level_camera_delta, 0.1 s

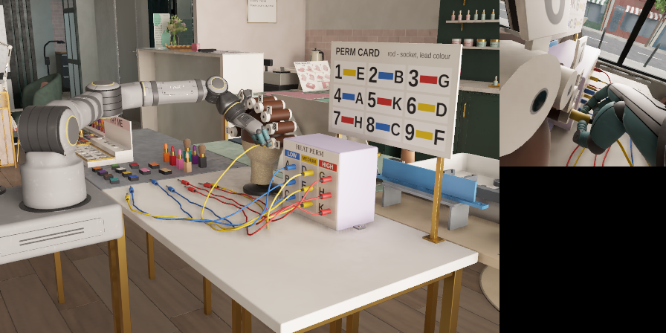R 45 320 1477, 44 86 25, 48 1 -88, 2, tips 10 29 89, 15 48 92, 6 38 53. Base. Camera 486, 0 25 97, 100 0 0

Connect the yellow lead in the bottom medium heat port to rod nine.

R498499499500499500498t505508497i502490495m500500499 B500500500
